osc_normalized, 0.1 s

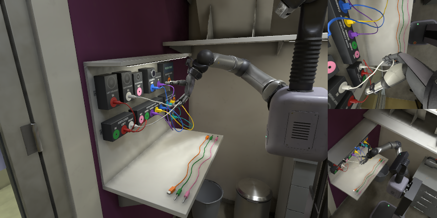R 498 -19 347, 80 54 -27, -23 -15 -96, 81, tips 13 -10 103, 17 89 104, 4 89 105, -10 90 102. Base. Camera 168 723 534, 42 -86 -30, -90 -43 -4

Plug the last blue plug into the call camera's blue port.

[-0.011, -0.003, 0.004, 0.000, 0.000, 0.000, -1.00, 0.000, 0.000, 0.000, 0.000, 0.000, 0.000, 0.000, 0.000, 0.000, 0.000, 0.000, 0.000, 0.000, 0.000, 0.000]
